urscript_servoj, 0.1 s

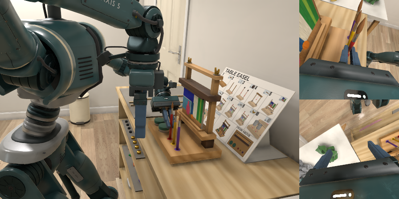R joints -11 125 25 134 122 -74 51, 302 -264 266, 0 0 -100, 0 100 0, 110. L joints 41 56 -61 118 -96 42 -29, 410 81 93, 21 -76 -62, -96 -27 0, 9. Torso joints 394. Base. Camera 313 -747 483, 1 94 -33, 100 0 4
servoj([-0.1991, 2.1782, 0.4333, 2.3382, 2.1331, -1.2927, 0.8820]) # right
rq_move(0) # right
servoj([0.7161, 0.9720, -1.0667, 2.0586, -1.6812, 0.7351, -0.5117]) # left
rq_move(235) # left
set_torso([0.394])
set_base([0.000, 0.000, 0.0000])

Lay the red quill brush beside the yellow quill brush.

servoj([0.7058, 0.9681, -1.0716, 2.0485, -1.6844, 0.7252, -0.5239]) # left
rq_move(254) # left
